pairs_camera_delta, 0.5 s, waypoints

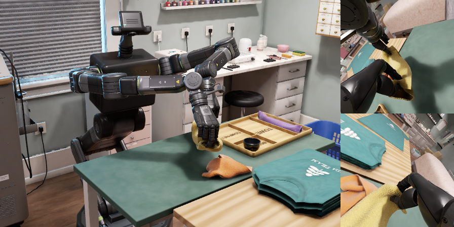R 139 106 1474, -1 94 34, 39 32 -87, 1, tips 20 34 125, 25 52 126, 6 48 125, -10 43 56, -22 42 51. L 131 51 1625, -1 94 34, -5 -34 94, 1, tips 10 -33 125, 24 -47 125, 7 -50 126, -10 -43 56, -22 -42 51. Base. Camera 738, 1 -94 -34

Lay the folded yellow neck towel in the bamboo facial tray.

R: position x=+0 y=+0 z=-1 rotation rx=-0.2 ry=+0.0 rz=+0.0 grip=-1 thumb thumb_x=+1 thumb_y=+46 thumb_z=-26 index index_x=-8 index_y=-23 index_z=-12 middle middle_x=-2 middle_y=-20 middle_z=-14 ring ring_x=+0 ring_y=+0 ring_z=+0 little little_x=+0 little_y=+0 little_z=+0 | L: position x=-1 y=+0 z=+0 rotation rx=+0.2 ry=+0.2 rz=+0.1 grip=-1 thumb thumb_x=+12 thumb_y=-47 thumb_z=-26 index index_x=-8 index_y=+20 index_z=-11 middle middle_x=-4 middle_y=+23 middle_z=-15 ring ring_x=+0 ring_y=+0 ring_z=+1 little little_x=+0 little_y=+0 little_z=+0 | base forward=+1 left=+2 turn_left=+1.4
